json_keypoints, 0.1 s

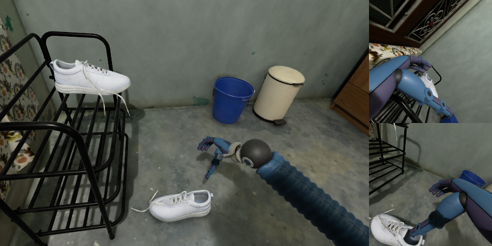R 473 -542 314, 37 17 -92, 60 -79 10, 112, tips 15 -22 140, 23 105 142, 6 105 142, -11 106 137. L 841 -116 729, -12 -99 7, -99 12 3, 116, tips 15 27 139, 23 -111 142, 6 -111 142, -11 -111 137. Camera 366 -54 905, 31 -70 -65, -87 -49 11
{"right": {"points": [429.2, -562.0, 424.2, 433.6, -489.8, 308.0, 512.7, -594.2, 320.7], "thumb": [15.1, -21.9, 140.4], "index": [22.9, 104.6, 142.2], "middle": [6.1, 104.7, 142.0], "ring": [-10.7, 105.7, 137.3]}, "left": {"points": [855.2, 3.0, 720.2, 773.6, -107.7, 730.8, 908.7, -124.0, 726.6], "thumb": [15.1, 26.8, 138.8], "index": [23.1, -110.9, 142.2], "middle": [6.0, -110.8, 142.1], "ring": [-10.5, -111.5, 137.5]}}

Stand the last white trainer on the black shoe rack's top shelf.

{"right": {"points": [394.9, -563.1, 380.1, 399.2, -489.3, 264.8, 478.1, -594.7, 276.0], "thumb": [15.2, -22.0, 140.4], "index": [22.9, 105.2, 142.1], "middle": [6.1, 105.3, 142.0], "ring": [-10.7, 105.8, 137.3]}, "left": {"points": [855.1, 2.8, 719.6, 773.4, -108.0, 730.2, 908.6, -124.2, 726.1]}}
